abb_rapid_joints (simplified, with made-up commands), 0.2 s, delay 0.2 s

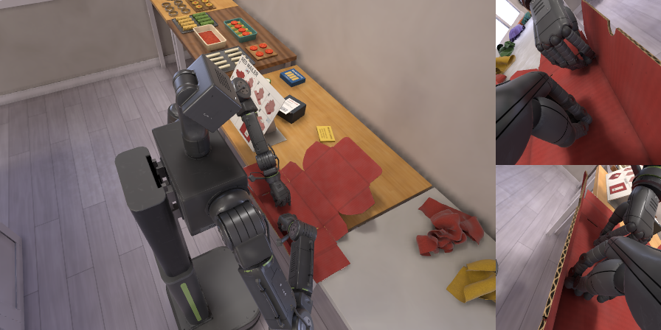R joints 4 48 -44 124 56 -53 -34, 308 -94 835, 3 6 -100, 18 98 7, 0, tips 12 45 103, 20 39 101, 2 41 106, -10 42 103, -23 44 92. L joints 77 34 -124 115 36 -21 31, 345 14 839, 1 -5 -100, -16 99 -5, 0, tips 11 -35 102, 18 -40 105, 4 -41 105, -10 -42 102, -23 -74 92. Torso joints 791. Base. Camera -75 -518 1884, 30 57 -77, 89 -45 1
T_ROB_R: MoveAbsJ [4.1,47.8,-43.6,123.6,56.4,-53.3,-33.9], v10, fine, tool0;
T_ROB_R: g_MoveTo 0.0;
T_ROB_R: Set_thumb [11.7,45.3,102.7];
T_ROB_R: Set_index [20.2,38.7,101.3];
T_ROB_R: Set_middle [2.2,41.2,105.8];
T_ROB_R: Set_ring [-10.5,42.5,102.5];
T_ROB_R: Set_little [-23.3,43.8,91.9];
T_ROB_L: MoveAbsJ [77.0,34.2,-124.5,114.9,36.1,-21.0,30.9], v10, fine, tool0;
T_ROB_L: g_MoveTo 0.0;
T_ROB_L: Set_thumb [10.8,-34.7,101.9];
T_ROB_L: Set_index [18.4,-39.7,104.7];
T_ROB_L: Set_middle [3.5,-41.3,105.2];
T_ROB_L: Set_ring [-10.2,-42.0,102.3];
T_ROB_L: Set_little [-23.3,-74.4,91.9];
Set_torso [790.7];
Set_base [0.0,0.0,0.0];

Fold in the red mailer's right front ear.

T_ROB_R: MoveAbsJ [4.1,47.8,-43.6,123.5,56.4,-53.4,-33.9], v10, fine, tool0;
T_ROB_R: g_MoveTo 0.2;
T_ROB_R: Set_thumb [7.7,33.4,104.8];
T_ROB_R: Set_index [21.9,43.2,103.5];
T_ROB_R: Set_middle [2.2,42.2,105.8];
T_ROB_L: MoveAbsJ [85.5,25.2,-132.8,103.2,47.1,-9.1,29.3], v300, fine, tool0;
T_ROB_L: Set_thumb [11.9,-36.1,101.1];
T_ROB_L: Set_index [19.1,-38.7,104.8];
T_ROB_L: Set_middle [3.6,-39.9,104.5];
T_ROB_L: Set_ring [-10.2,-42.1,102.3];
T_ROB_L: Set_little [-23.1,-75.6,91.2];
